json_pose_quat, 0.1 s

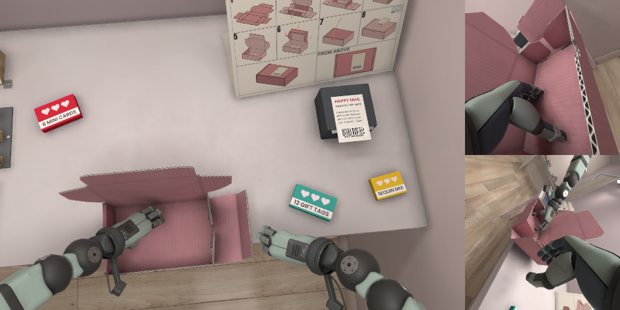R 495 -226 923, 28 8 -96, 23 96 14, 35, tips 13 15 104, 18 62 105, 3 63 105, -10 64 103. L 540 67 813, 2 -1 -100, -64 77 -2, 79, tips 12 6 104, 18 -85 105, 3 -87 105, -11 -85 103. Base. Camera 453 -122 1785, 26 -2 -97, -6 -100 1
{"right": {"position": [0.495, -0.226, 0.923], "rotation": [0.138, 0.124, 0.981, 0.056], "gripper": 0.035, "thumb": [0.013, 0.015, 0.104], "index": [0.018, 0.062, 0.105], "middle": [0.003, 0.063, 0.105], "ring": [-0.010, 0.064, 0.103]}, "left": {"position": [0.540, 0.067, 0.813], "rotation": [0.007, -0.340, 0.941, -0.006], "gripper": 0.079, "thumb": [0.012, 0.006, 0.104], "index": [0.018, -0.085, 0.105], "middle": [0.003, -0.087, 0.105], "ring": [-0.011, -0.085, 0.103]}, "base": [0.000, 0.000, 0.000]}

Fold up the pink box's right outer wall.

{"right": {"position": [0.495, -0.231, 0.893], "rotation": [0.081, 0.169, 0.980, 0.073], "gripper": 0.036, "index": [0.018, 0.063, 0.105], "ring": [-0.010, 0.064, 0.102]}, "left": {"position": [0.537, 0.071, 0.802], "rotation": [0.001, -0.338, 0.941, 0.001], "gripper": 0.078, "thumb": [0.013, 0.005, 0.105], "middle": [0.003, -0.086, 0.106]}}
